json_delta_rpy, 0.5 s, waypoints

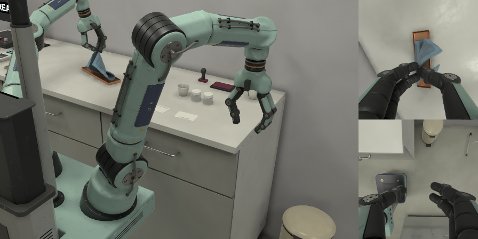R 385 -475 182, 0 0 -100, -5 -100 0, 58, tips 0 -41 177, 15 39 178, -15 39 178. L 748 466 152, 24 -9 -97, -91 32 -26, 0, tips 0 8 174, 15 -8 177, -15 -6 177. Camera -684 -843 766, 77 44 -46, 51 -86 2

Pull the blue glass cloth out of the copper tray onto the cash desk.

{"right": {"position": {"x": 0.0, "y": -0.1, "z": 0.0}, "thumb": {"thumb_x": 0.0, "thumb_y": -0.2, "thumb_z": 0.0}, "index": {"index_x": 0.0, "index_y": -0.2, "index_z": 0.0}, "middle": {"middle_x": 0.0, "middle_y": 0.2, "middle_z": 0.0}}, "left": {"position": {"x": -22.8, "y": -3.0, "z": 65.6}, "rotation": {"roll": 0.2, "pitch": 0.6, "yaw": 2.1}, "thumb": {"thumb_x": 0.0, "thumb_y": -9.6, "thumb_z": -4.4}, "index": {"index_x": 0.0, "index_y": 9.7, "index_z": -4.2}, "middle": {"middle_x": 0.0, "middle_y": 7.6, "middle_z": -3.2}}}
